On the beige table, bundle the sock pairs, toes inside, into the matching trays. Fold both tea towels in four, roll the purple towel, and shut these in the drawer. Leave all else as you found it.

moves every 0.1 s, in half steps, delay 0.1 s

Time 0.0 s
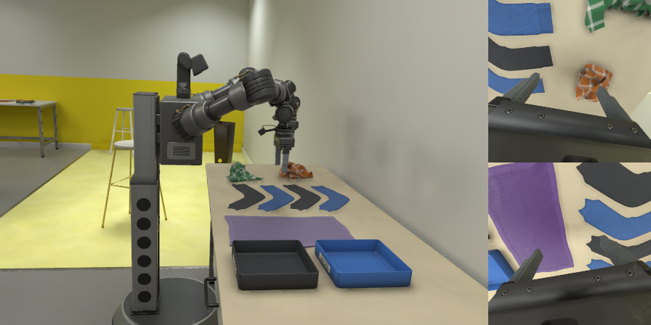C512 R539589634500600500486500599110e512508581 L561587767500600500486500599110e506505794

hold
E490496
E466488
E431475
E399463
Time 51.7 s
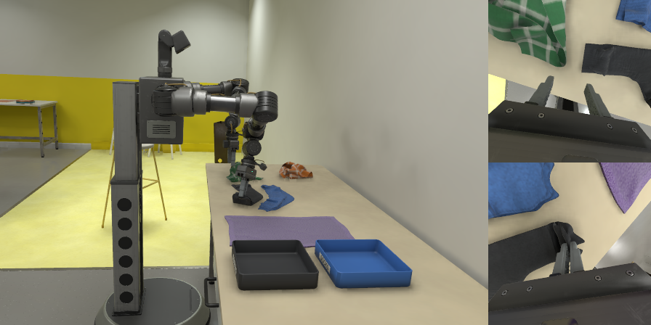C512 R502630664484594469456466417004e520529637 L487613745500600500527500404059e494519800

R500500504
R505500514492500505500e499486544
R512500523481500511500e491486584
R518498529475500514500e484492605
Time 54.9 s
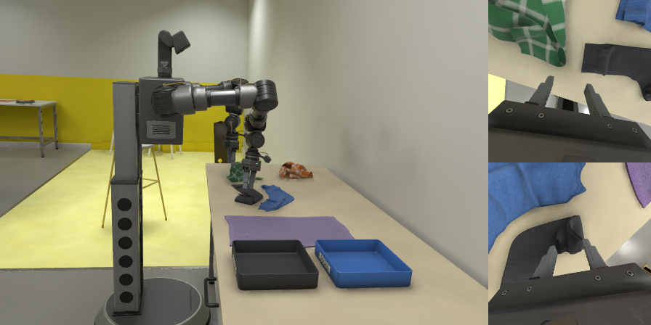C512 R508624676491598482454480413050e519518640 L487613745500600500527500404059e494519800

R484496473527500486500
R489496481519500491500
hold
hold
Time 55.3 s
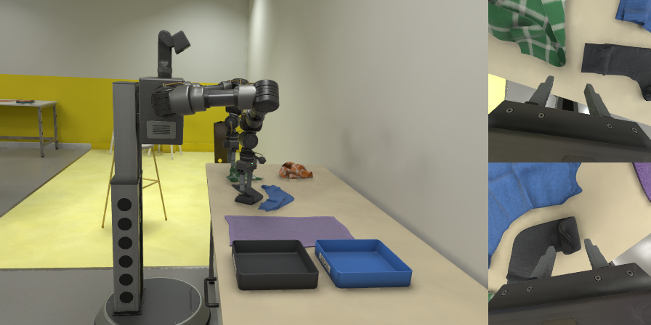C512 R506623671500600500453500412055e519518624 L487613745500600500527500404059e494519800

hold
hold
R496508494508500495497
R493516489517500491495
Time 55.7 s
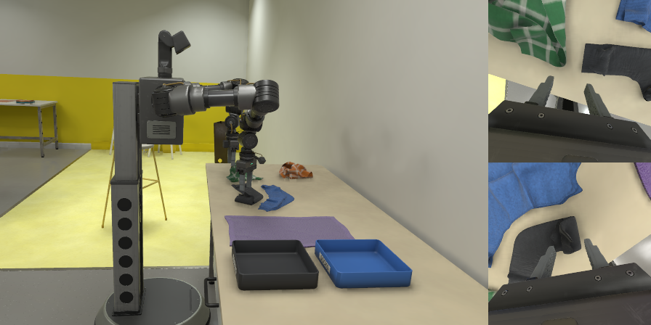C512 R506623671500600500453500412055e519518623 L487613746500600500527500404059e494519800

R491522489521500488500
R495522492523500488500
R494522496523500488500
R496520498523500488496
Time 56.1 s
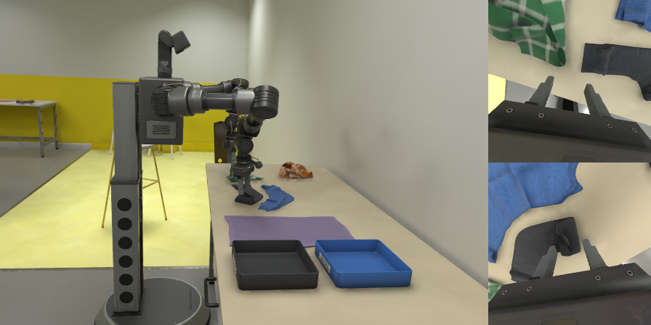C512 R504626669507599513453515413050e518524613 L487613745500600500527500404059e494519800

R498518500523500488500
R500518500521500488500
R500520500515500491500
R500520502
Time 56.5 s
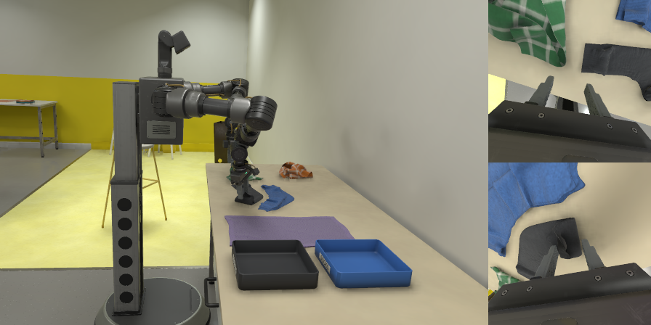C512 R504630669515595527455531416046e514533599 L487613745500600500527500404059e494519800

R502520502
R502518504
R502518504
R502516504500500500494
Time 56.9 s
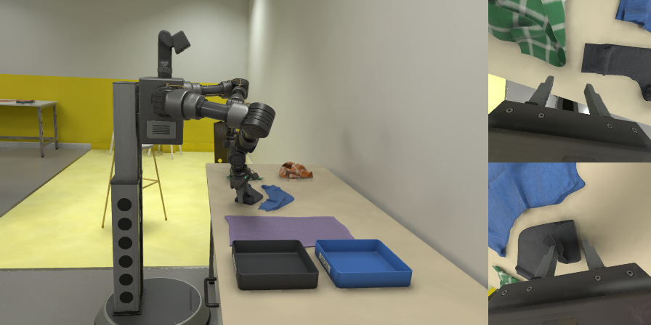C512 R504634670516594530456534417046e513538597 L487613745500600500527500404059e494519800

R502512502
R500506500500500500489
hold
R498502500500500500493
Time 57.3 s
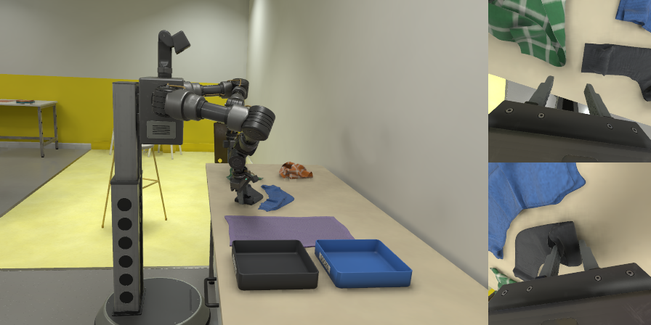C512 R505637670516594530456534417035e513540597 L487613745500600500527500404059e494519800

R498504500
R498504498500500500495
hold
R500502498500500500495
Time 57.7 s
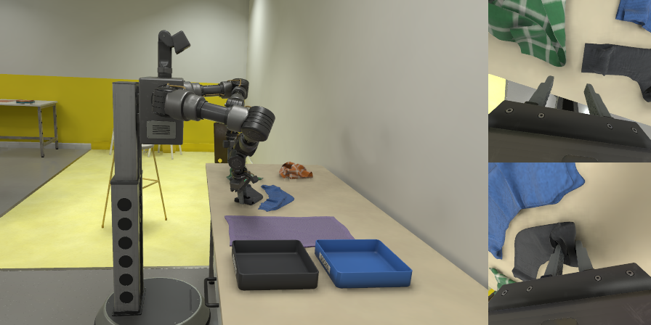C512 R504637670517594530456534417023e512541597 L487613745500600500527500404059e494519800

hold
R498502500500500500494
R498502500
R498504498
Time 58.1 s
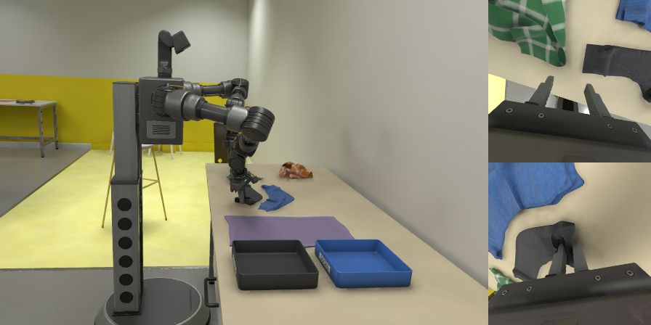C512 R504637670517594530456535417013e512541596 L487613745500600500527500404059e494519800

hold
hold
hold
R500502500500500500493
R498504498500500500493
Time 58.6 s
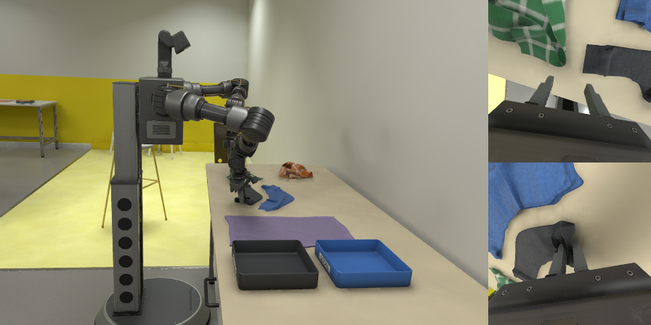C512 R504637670517594530456535417014e512541596 L487613745500600500527500404059e494519800

R498504498500500502493
hold
R500504498498500500495
R500504498498500500495
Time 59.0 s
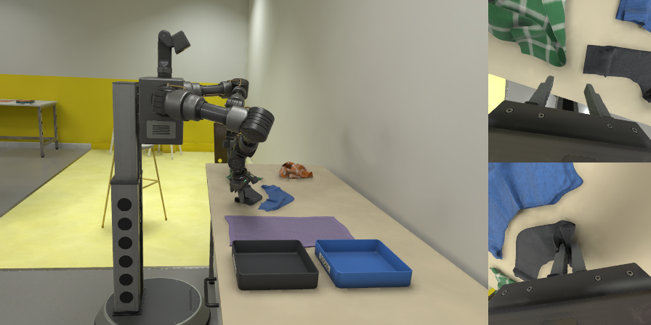C512 R504637670516594531455535418008e512541596 L487613745500600500527500404059e494519800

hold
hold
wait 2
R498496498490498505500
R498488498479498512500
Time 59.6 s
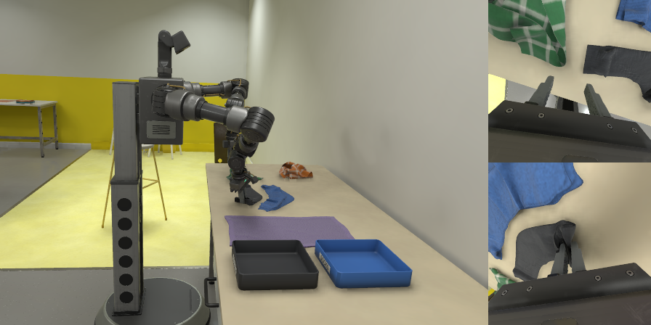C512 R504637670517594530455535417008e512541596 L487613745500600500527500404059e494519800

R502482502473500516500
R504480506471500514500
R503480508471500514500e527448594
R505480508471500514500
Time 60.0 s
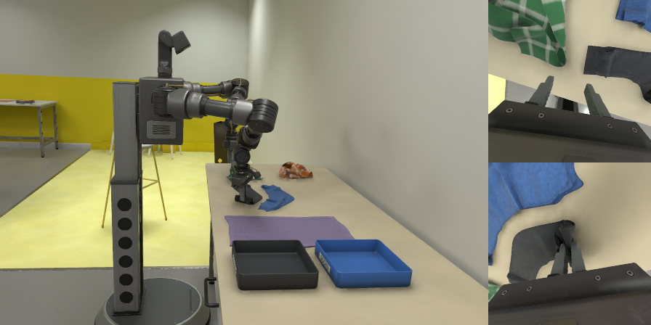C512 R504635670508598516454518413008e517533609 L487613745500600500527500404059e494519800

R507482511469500518500
R509482515464500519500
R512482521462500519500
R514482527462500519500
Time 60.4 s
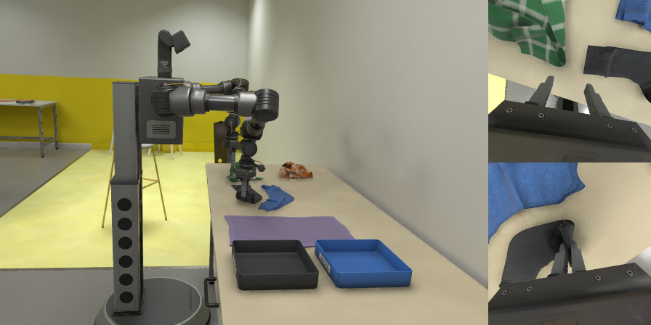C512 R506631672497600495453495412008e520526628 L487613745500600500527500404059e494519800

R514484529462500519500
R514488527464500519500
R512494523469500518500
R510498521475500514500
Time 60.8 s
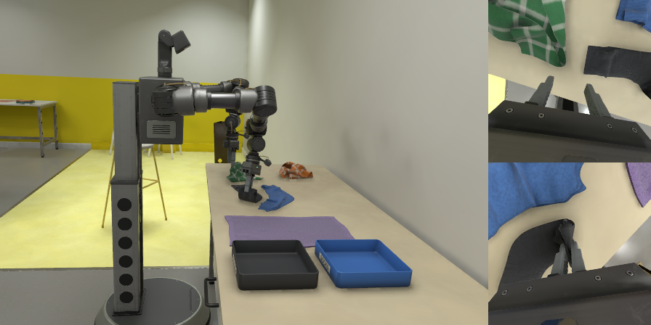C512 R508628677485594471455467417008e519524649 L487613745500600500527500404059e494519800

R510504521479500512500
R511508519479498510500
R509512517479498510500
R509516517479500510500
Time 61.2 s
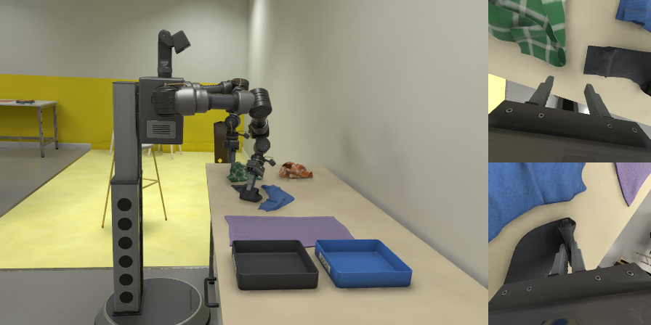C512 R511628681477587457459451423008e514528666 L487613745500600500527500404059e494519800

R509520517479500510500e448548596
R507520515481500509510e445556588
R503512508488500505505e462540553
R500504502496500502518e486520519
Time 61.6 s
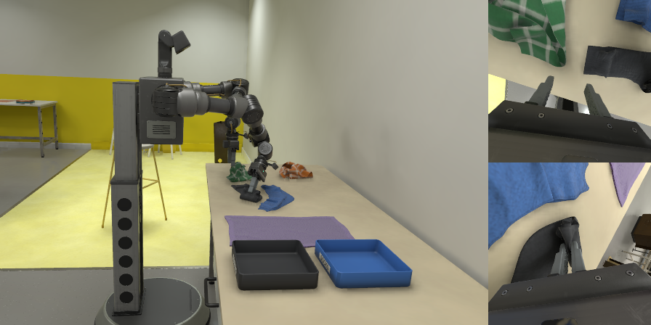C512 R512632684471579446463438431008e505537683 L487613745500600500527500404059e494519800

R500498496
R500494496500500500515
R502490502506500496500
R504480506513500493503e529446462
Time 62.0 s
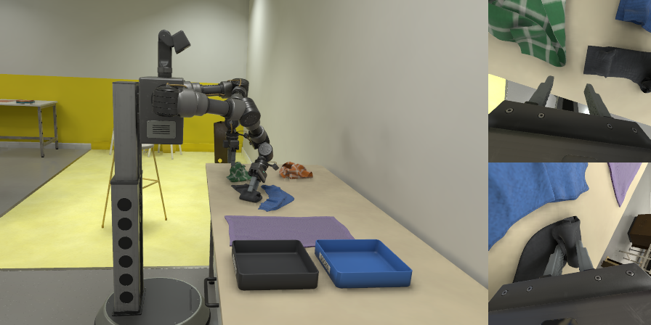C512 R512632684470577444463437432028e503539685 L487613745500600500527500404059e494519800

R506474504519500489500
R504472500521500488500
R502476500523500488500
R502478502523500488508
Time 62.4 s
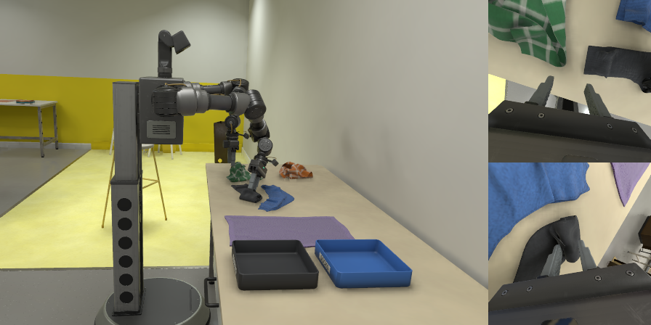C512 R513628685475584452460446426031e510529676 L487613745500600500527500404059e494519800

R502484502523500490500
R502484500523500488505
R500488496523500488500
R498486494525500488505
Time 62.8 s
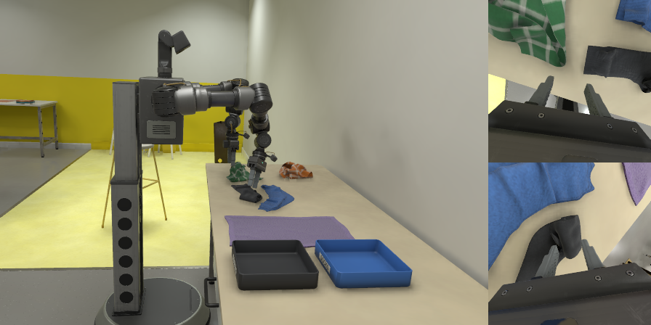C512 R514624686483592466457462418044e515522662 L487613745500600500527500404059e494519800

R495488492525500488500
R493488489523500488505
R493490487523500488500
R493492487523500488506
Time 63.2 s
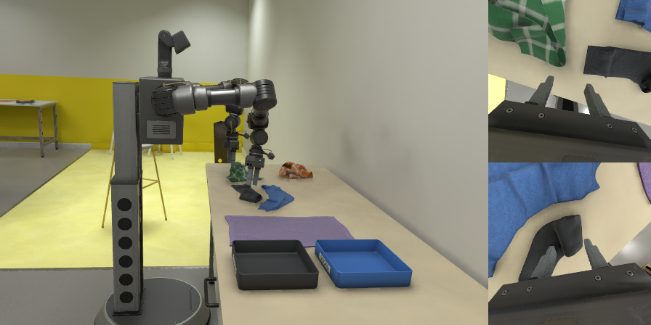C512 R513622684491598482454479414054e518518648 L487613745500600500527500404059e494519800

R491494485525500488500
R489496483523500490500
R493496487515500493500
hold
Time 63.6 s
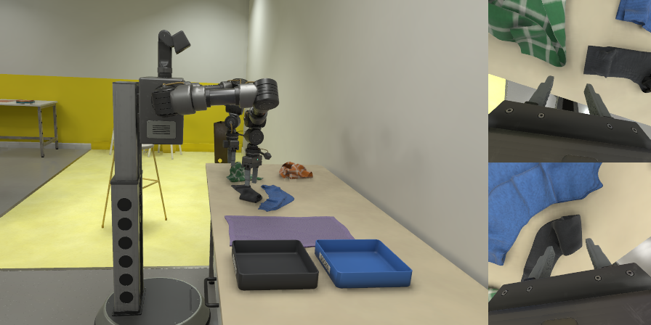C512 R511620681499600497453497412060e520517633 L487613745500600500527500404059e494519800

hold
hold
hold
R495512492508500495497
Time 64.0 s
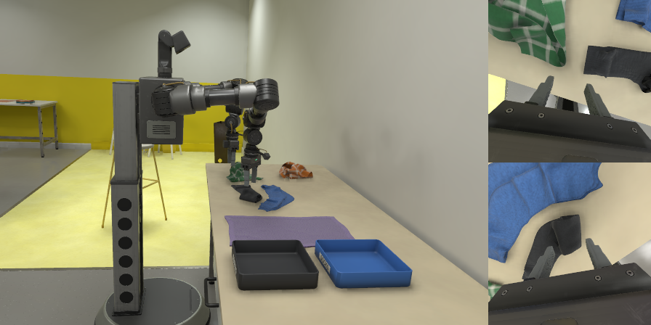C512 R511620681500600500453500412060e520517631 L487613745500600500527500404059e494519800

R491522487517500491494
R489528483523502488500
R491524485523500488497
R491524489523500488500
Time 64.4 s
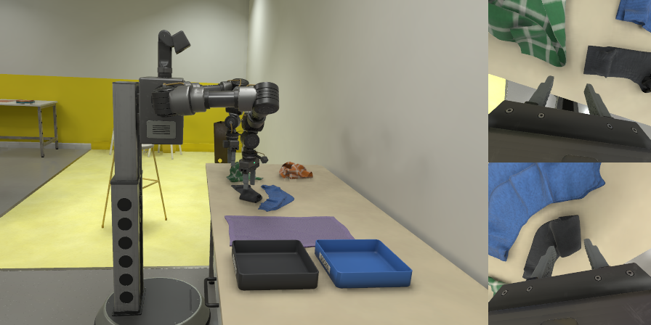C512 R510623679505599509453510412054e520521624 L487613745500600500527500404059e494519800

R494524494523500488497e491538437
R498524498523500488500
R498522500523500488500
R500522500
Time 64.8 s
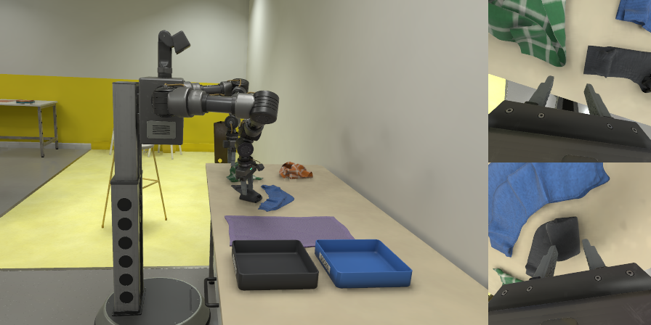C512 R509628678513596524455527415048e518529611 L487613745500600500527500404059e494519800

R500522500
R502522504
R502522504
R502522506
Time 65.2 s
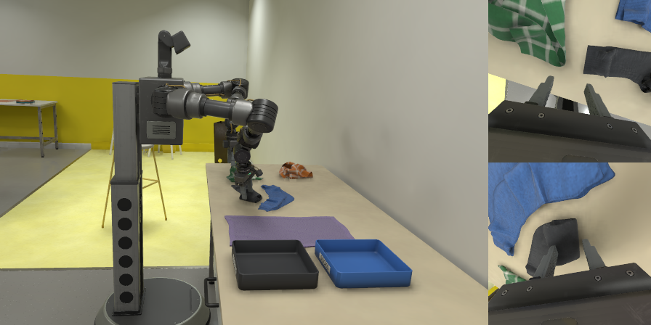C512 R509633678516594530456534417048e516535606 L487613745500600500527500404059e494519800

R504518506
R504512504
hold
hold
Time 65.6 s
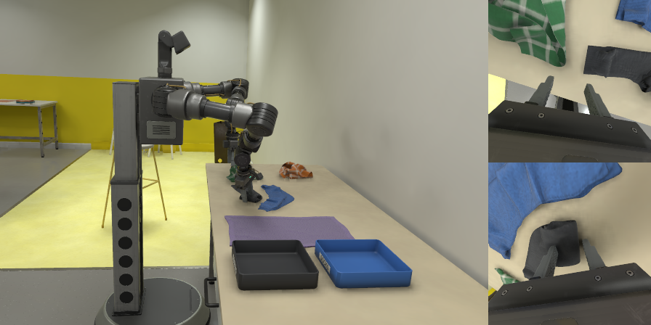C512 R509636679516594530456534417048e516538607 L487613745500600500527500404059e494519800

R500500502500500500494
R500502502
hold
hold
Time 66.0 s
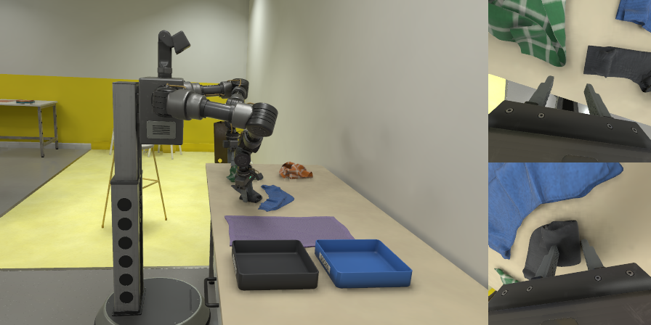C512 R509636679516594530456534417042e516538607 L487613745500600500527500404059e494519800

hold
R500500500500500500493
hold
R500502500
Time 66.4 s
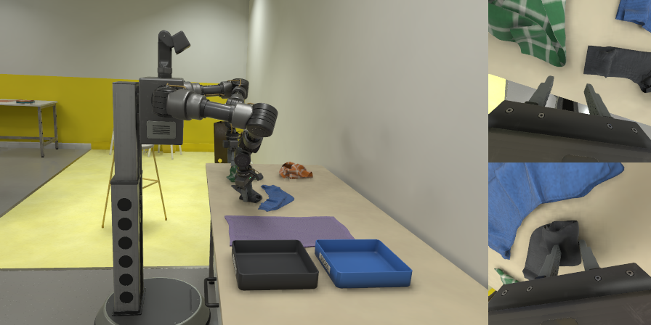C512 R509636679516594530456534417035e516539607 L487613745500600500527500404059e494519800

hold
R498502500500500500495
hold
hold
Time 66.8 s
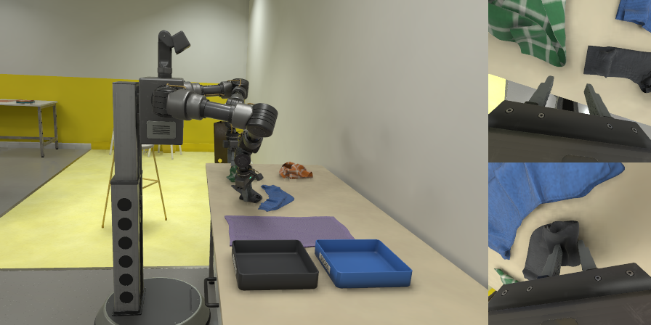C512 R509637679516594530456534417031e516539607 L487613745500600500527500404059e494519800

hold
R500502498500500500494
hold
hold
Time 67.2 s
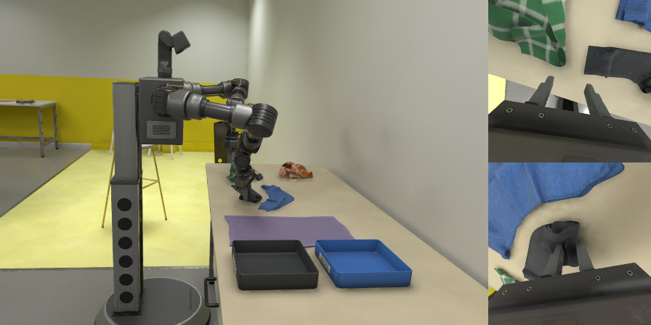C512 R509637679516594530456534417025e516539607 L487613745500600500527500404059e494519800

R500502500
R500502500500500500494
hold
R500504500
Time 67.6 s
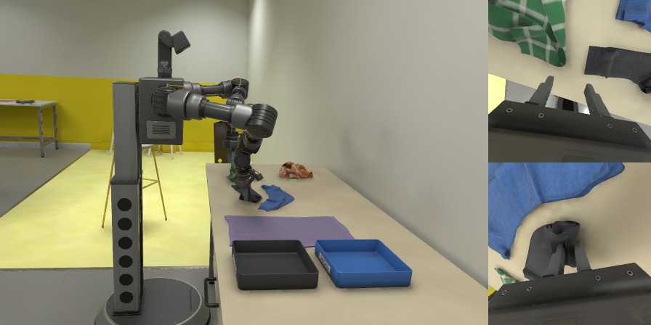C512 R509637679516594530456534417019e516539607 L487613745500600500527500404059e494519800

hold
R500504500500500500494
hold
hold
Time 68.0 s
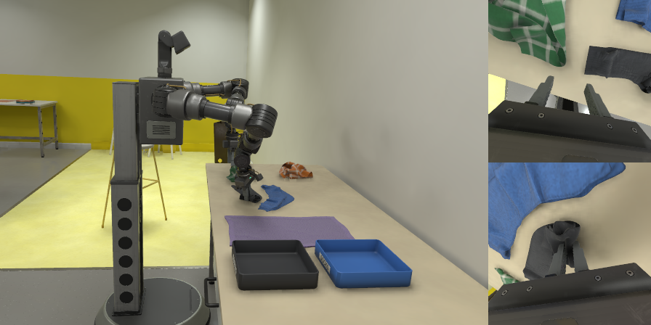C512 R509637679517594531456535417014e516539607 L487613745500600500527500404059e494519800

hold
R500504498498500500493
R500504498498500500493
hold
hold
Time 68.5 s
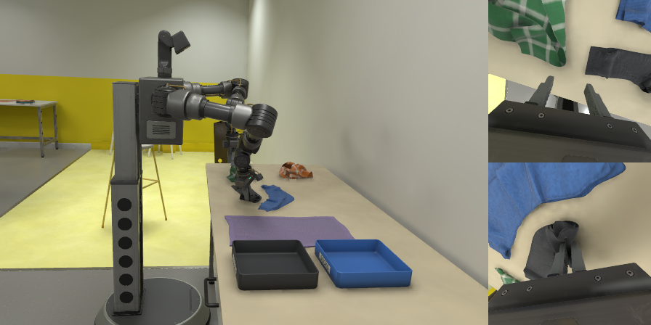C512 R509637679517594530456535417008e516539607 L487613745500600500527500404059e494519800

R498506498500500502500
hold
hold
hold
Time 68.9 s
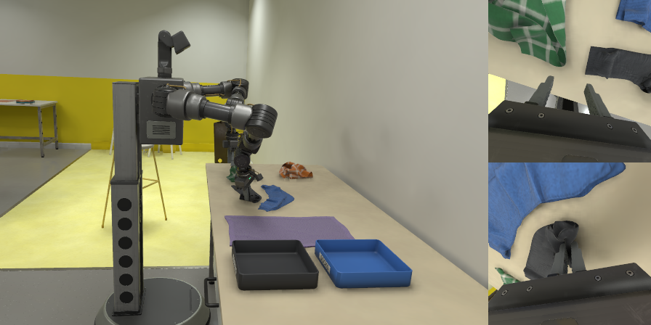C512 R509637679517594531456535417009e516539606 L487613745500600500527500404059e494519800

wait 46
R500498498490496505500 L502494522500502500500e489480515
R500488498483492509500 L503486542500504500500e477462536
R502482500477490510500 L503482558500504500500e468462554
R502480504477490510500 L501482560500504500500e465474559
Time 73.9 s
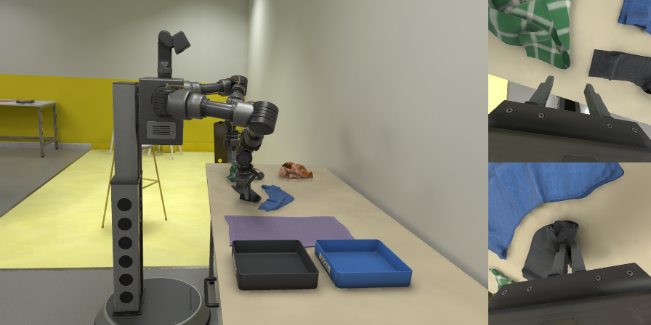C512 R509635679512596525458528414008e517537610 L488611750500600500525500403059e492516803

R502480506477490510500 L501482560500506500500e463482557
R504480506477490510500 L503482558500506500500
R505482510477484508500 L504484556
R507480517477478506500 L504484556500504500500
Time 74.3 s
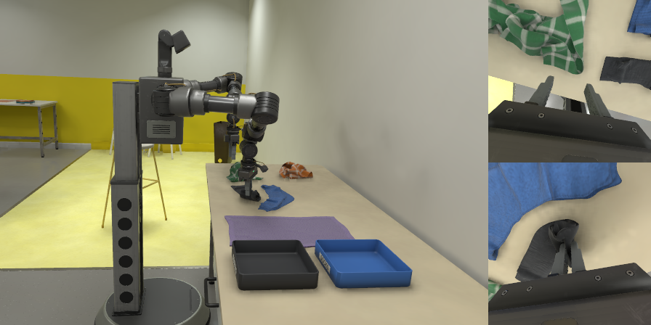C512 R510632680505599511463512408008e520529622 L488608762500600500522500402059e484511814

R506480523480476504500 L503482558500506500500
R508480527480474504500 L503482558
R508482529480474504500 L503482558500504500500
R508482531480474504500 L504482556500504500500
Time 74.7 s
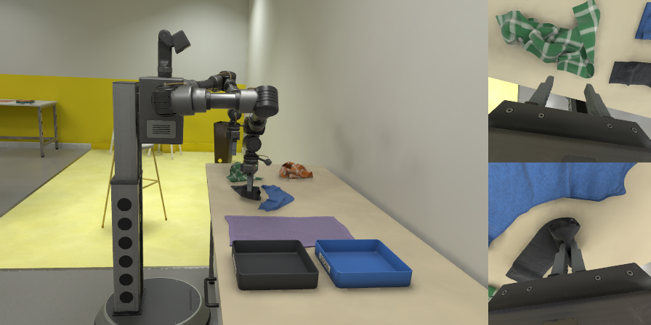C512 R511628684501600497478498402008e520523635 L489604773500600500519500402059e475510825

R504486530480474504500 L504482556500506500500
R502492530480474504500 L501484558502506500500
R500496530480474500500 L503482558502506500500e453488534
R498500528482476499500e477492582 L504484554e455490533
